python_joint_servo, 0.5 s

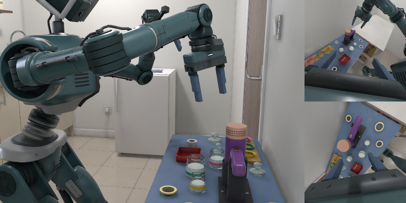R joints 101 31 -81 85 -89 97 103, 538 -134 278, 19 4 -98, -74 -65 -17, 76. L joints 55 55 -2 127 -71 91 6, 359 189 393, 37 -74 -56, -88 -48 5, 110. Torso joints 345. Base. Camera 544 -1045 435, -18 96 -20, 98 18 0
right.servo_j([1.770, 0.536, -1.410, 1.479, -1.558, 1.700, 1.805])
right.gripper.move(0.076)
left.servo_j([0.962, 0.959, -0.040, 2.214, -1.245, 1.594, 0.112])
left.gripper.move(0.110)
torso.move(0.345)
base.move(0.000, 0.000, 0.000)

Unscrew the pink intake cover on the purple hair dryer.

right.servo_j([1.707, 0.210, -1.481, 0.849, -1.560, 1.732, 1.787])
left.servo_j([0.961, 0.959, -0.038, 2.214, -1.243, 1.594, 0.111])
